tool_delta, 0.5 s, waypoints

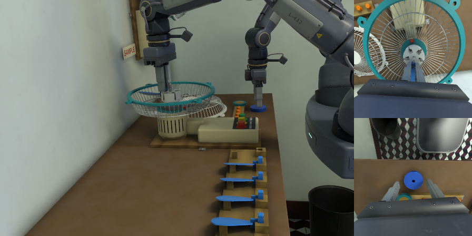R 267 370 1256, 0 100 0, -11 0 -99, 73. L -59 241 1034, 1 100 0, -45 1 -89, 10. Base. Camera 407, -2 31 95, 100 8 0

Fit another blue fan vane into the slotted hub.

R500499501499500501500 L500500488499499500516 B500501500
